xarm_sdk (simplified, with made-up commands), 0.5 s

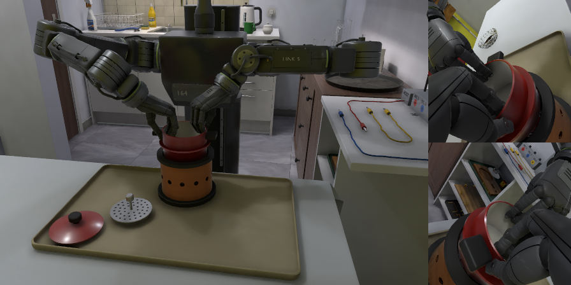R 448 -30 175, -3 7 -100, -51 86 7, 0, tips 13 33 104, 18 43 104, 4 42 105, -10 45 102, -23 52 91. L 396 55 175, 4 -5 -100, -51 86 -7, 0, tips 13 -32 104, 18 -43 105, 4 -42 104, -10 -43 102, -23 -49 92. Base. Camera 1182 211 503, -90 -14 -41, -16 99 0
right.set_servo_cartesian([447.7, -30.3, 175.0, 175.9, 0.7, -149.5])
right.set_gripper_position(0)
right.move_thumb(13.3, 33.3, 103.7)
right.move_index(17.8, 43.4, 104.1)
right.move_middle(4.3, 42.1, 105.1)
right.move_ring(-9.7, 44.6, 102.4)
right.move_little(-22.6, 51.6, 91.3)
left.set_servo_cartesian([395.6, 55.1, 175.3, -176.1, 0.6, -149.4])
left.set_gripper_position(0)
left.move_thumb(12.8, -32.3, 103.7)
left.move_index(17.8, -42.6, 105.3)
left.move_middle(3.8, -41.6, 104.2)
left.move_ring(-10.4, -43.2, 102.3)
left.move_little(-23.4, -48.7, 91.8)
base.move(0.0, 0.0, 0.0)

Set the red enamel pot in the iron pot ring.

right.set_servo_cartesian([447.7, -30.4, 148.8, 175.8, 0.8, -149.9])
right.move_thumb(18.3, 70.3, 78.7)
right.move_index(15.8, 26.4, 96.1)
right.move_middle(4.1, 31.3, 98.6)
right.move_ring(-8.8, 35.6, 98.1)
right.move_little(-23.1, 50.4, 91.2)
left.set_servo_cartesian([396.3, 55.1, 148.5, -175.9, 0.6, -149.0])
left.move_thumb(17.1, -70.5, 78.7)
left.move_index(14.8, -18.7, 91.3)
left.move_middle(4.0, -36.7, 101.8)
left.move_ring(-9.5, -36.1, 98.7)
left.move_little(-25.3, -45.2, 90.9)
base.move(0.0, -0.1, 0.0)
